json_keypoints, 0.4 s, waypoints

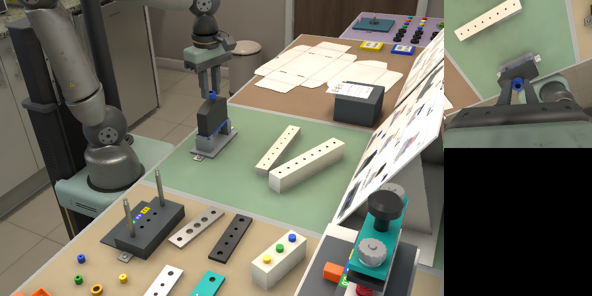R 309 112 152, 0 0 -100, -34 -94 0, 25. Camera 824 -751 623, -42 73 -54, 88 46 -6
{"arm": {"points": [309.2, 112.5, 272.1, 316.7, 133.5, 152.1, 301.2, 91.2, 152.1]}}

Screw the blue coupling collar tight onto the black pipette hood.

{"arm": {"points": [309.1, 112.4, 266.1, 315.0, 128.9, 146.1, 302.9, 95.8, 146.1]}}
